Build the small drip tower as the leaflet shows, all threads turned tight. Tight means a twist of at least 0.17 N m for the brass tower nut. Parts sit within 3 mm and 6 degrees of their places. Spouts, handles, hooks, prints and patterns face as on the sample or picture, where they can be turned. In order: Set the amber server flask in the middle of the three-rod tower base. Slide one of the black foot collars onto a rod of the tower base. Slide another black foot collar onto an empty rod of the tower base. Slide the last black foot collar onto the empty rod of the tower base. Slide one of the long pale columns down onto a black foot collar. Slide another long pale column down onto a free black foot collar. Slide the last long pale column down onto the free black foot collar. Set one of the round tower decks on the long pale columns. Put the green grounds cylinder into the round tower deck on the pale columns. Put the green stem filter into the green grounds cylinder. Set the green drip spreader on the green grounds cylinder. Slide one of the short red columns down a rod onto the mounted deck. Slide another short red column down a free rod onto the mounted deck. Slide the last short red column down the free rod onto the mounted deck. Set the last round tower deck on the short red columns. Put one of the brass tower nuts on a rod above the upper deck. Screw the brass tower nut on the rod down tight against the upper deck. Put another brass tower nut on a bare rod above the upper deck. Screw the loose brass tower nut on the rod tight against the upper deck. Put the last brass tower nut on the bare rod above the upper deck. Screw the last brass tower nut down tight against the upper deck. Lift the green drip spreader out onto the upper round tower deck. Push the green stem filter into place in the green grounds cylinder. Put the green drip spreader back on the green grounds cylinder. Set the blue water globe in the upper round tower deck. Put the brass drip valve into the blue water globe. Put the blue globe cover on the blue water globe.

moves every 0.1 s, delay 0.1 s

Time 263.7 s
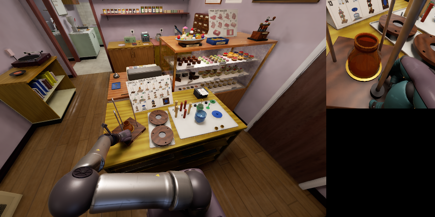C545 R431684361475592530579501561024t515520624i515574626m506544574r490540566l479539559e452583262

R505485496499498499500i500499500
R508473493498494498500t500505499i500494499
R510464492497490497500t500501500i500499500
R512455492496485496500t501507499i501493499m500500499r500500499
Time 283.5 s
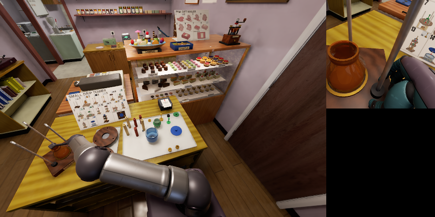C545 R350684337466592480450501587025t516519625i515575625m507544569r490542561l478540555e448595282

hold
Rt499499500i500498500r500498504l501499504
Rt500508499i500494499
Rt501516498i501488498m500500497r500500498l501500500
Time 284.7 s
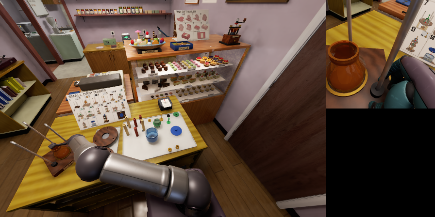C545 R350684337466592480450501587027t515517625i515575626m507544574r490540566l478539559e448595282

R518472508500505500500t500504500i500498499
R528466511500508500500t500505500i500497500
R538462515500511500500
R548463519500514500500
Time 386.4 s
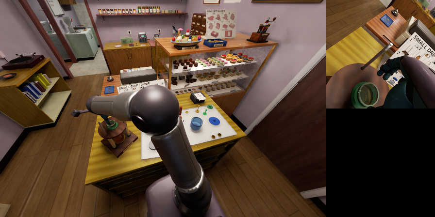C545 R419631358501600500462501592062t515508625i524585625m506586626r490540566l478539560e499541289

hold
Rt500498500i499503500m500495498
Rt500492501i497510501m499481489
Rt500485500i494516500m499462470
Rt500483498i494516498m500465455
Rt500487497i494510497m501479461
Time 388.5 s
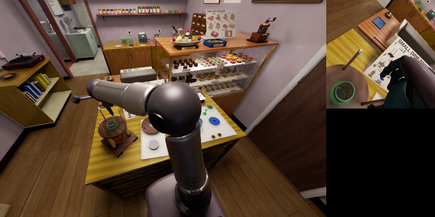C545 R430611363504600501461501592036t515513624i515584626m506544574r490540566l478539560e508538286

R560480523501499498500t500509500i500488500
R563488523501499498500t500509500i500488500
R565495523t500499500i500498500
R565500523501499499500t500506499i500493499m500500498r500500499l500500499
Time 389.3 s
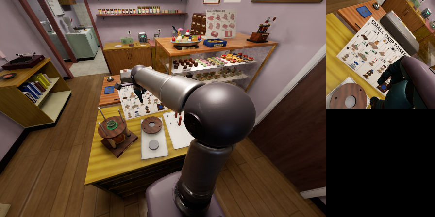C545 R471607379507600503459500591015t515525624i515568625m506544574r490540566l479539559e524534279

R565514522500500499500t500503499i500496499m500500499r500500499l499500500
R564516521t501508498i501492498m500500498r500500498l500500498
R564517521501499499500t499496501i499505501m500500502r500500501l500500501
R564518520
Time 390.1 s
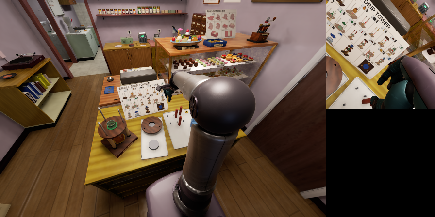C545 R513619393508600503458500591013t515527624i515567625m507544575r490540566l479539559e528534285

R563521520
R562522520500501500500
R563522521500501501500
R562523521500502501500
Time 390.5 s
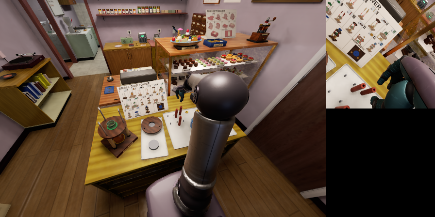C545 R534626401507600503459500591013t515527624i515567625m507544575r490540566l479539559e532537294

R562524521500502501500
R561524521500502501500
R561525521500502501500
R560526521500503501500
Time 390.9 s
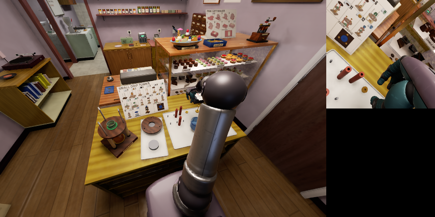C545 R555634408506600502461500592013t515527624i515567625m507544575r490540566l479539559e540542306

R560527522500503501500
R559527522500504502500
R558529522500504502500
R557531522500504502500
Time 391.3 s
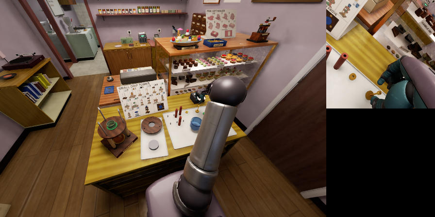C545 R575643416504600501465500594013t515527624i515567625m507544575r490540566l479539559e551551317

R554534522500505501500
R551536521500505501500
R544538518500505502500
R537538515500505502500
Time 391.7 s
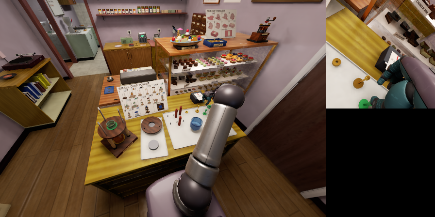C545 R595657424502600500470500595013t515527624i515567625m507544575r490540566l479539559e565569329

R526533511500504501500
R516526507500504501500
R507515503
hold
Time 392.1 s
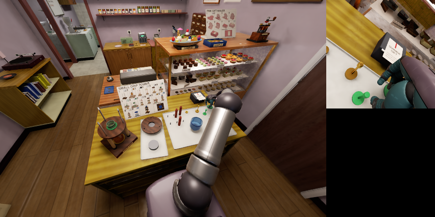C545 R602667427500600500474500597013t515527624i515567625m507544575r490540566l479539559e569578333

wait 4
R499499498
R498499498
hold
hold
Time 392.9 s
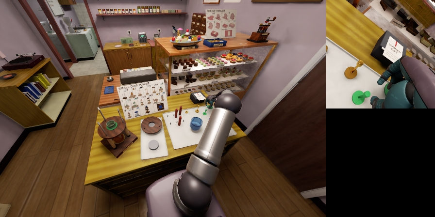C545 R602668427500600500475500597013t515527624i515567625m507544575r490540566l479539559e570579334

hold
R499503499
R499508498
R499515498
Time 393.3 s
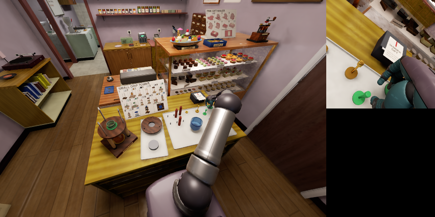C545 R602668427500600500475500597013t515527624i515567625m507544575r490540566l479539559e570579334

R499519498
R500520499
R500518499
R500514499
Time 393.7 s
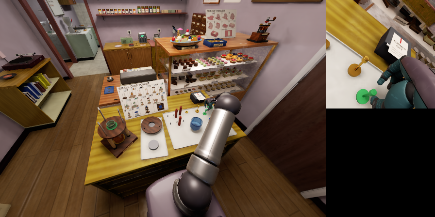C545 R602675427500600500475500597013t515527624i515567625m507544575r490540566l479539559e571582334

R499510499
R499505499
hold
hold
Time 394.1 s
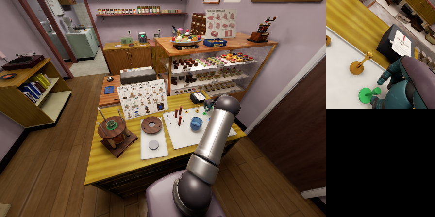C545 R602678427500600500475500597013t515527624i515567625m507544575r490540566l479539559e572584335

Rt500504500i500496500
hold
Rt500504500i500496500
Rt500504500i500496500
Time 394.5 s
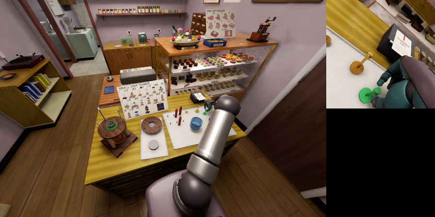C545 R602678427500600500475500597008t515530624i515563625m507544575r490540566l479539559e572584335

Ri500496500
Rt500503500i500496500
Rt500503500i501496500
Rt500499500i500497500
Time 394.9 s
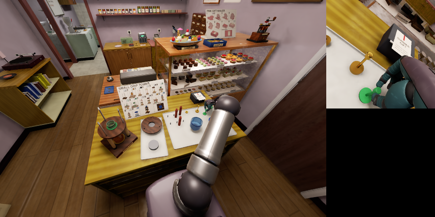C545 R602678427500600500475500597004t515533624i516560625m507544575r490540566l479539559e572584335

Rt500503499i500496499m500500499
Rt501507498i501493497m500500497r500500497l500500497
R500498499t501509497l501500497
R499493498t501510498i501493498m500500497r500500497
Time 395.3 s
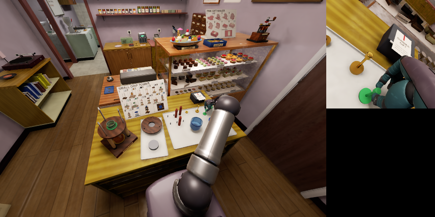C545 R602678427500600500475500597003t515533624i516558625m507544573r490540564l478539558e572584335

R498487498m500500497r500500497l501501498
R494476496i501492498m500500497r500500497l500500498
R488467494500499500500i502491497m500500497l500500498e486476494
R478458490m500500497r500500497l500500498
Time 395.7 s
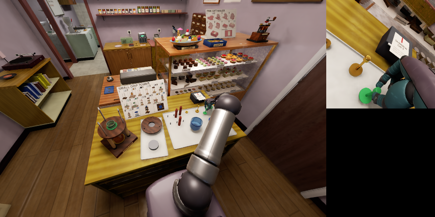C545 R601674427500600500475500597002t515534624i516559626m507544569r490540561l479540555e571582334

R468454486500498500500i502490497m500500497l500501498
R458453483t501509497m500500497r500501497l500501498
R453455480500498500500t501510497m500500497l500501498
R448458479499498501500t501511496i501489496m500500497
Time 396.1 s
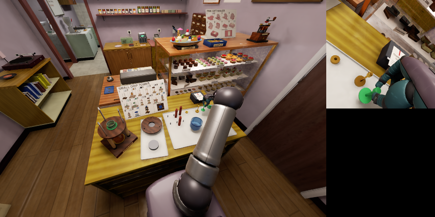C545 R591659423500600500473500596002t515534624i517558626m507544566r491540558l479541553e564569329

R446460478r499501499l500501499
R444462478499499502500m500501498l500501499
R443463478r499501499
R443465478500499502500
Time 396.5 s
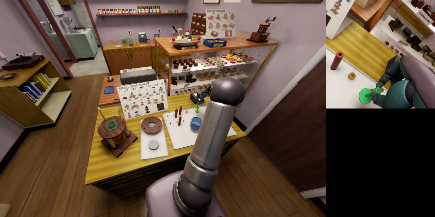C545 R570644415498600500472500596002t515534624i516558625m507545563r490541557l478542551e551552318

R442466478
R441467478499499502500r500502499
R441467479499499502500
R441467479499499502500
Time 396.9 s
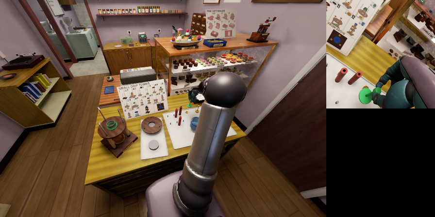C545 R553634409497600500471500596002t515534624i516558625m507545563r490543556l478542551e543544310

R442467479
R441468479499500502500
R441468479499500502500
R441469479
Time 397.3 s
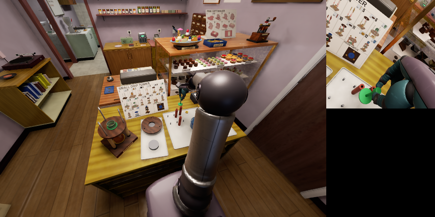C545 R530622401495600499471500596002t515534624i516558625m507545563r490543555l478542551e533537296

R441470479499500502500
R441470478
R440470478
R440471478500500501500
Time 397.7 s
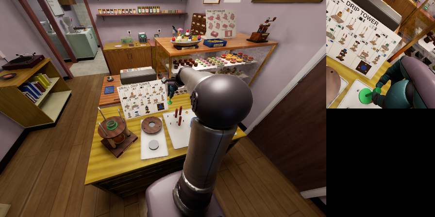C545 R513613395493600498471500596002t515534624i516558625m507545563r490543555l478542551e529535288

R440471478500500502500
R440472478
R440473478
R439474478499500501500
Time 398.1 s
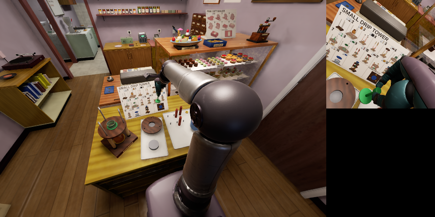C545 R489603387492600498471500596002t515534624i516558625m507545563r490543555l478542551e527534279

R439475477
R439476476
R439478476500501500500
R438480475
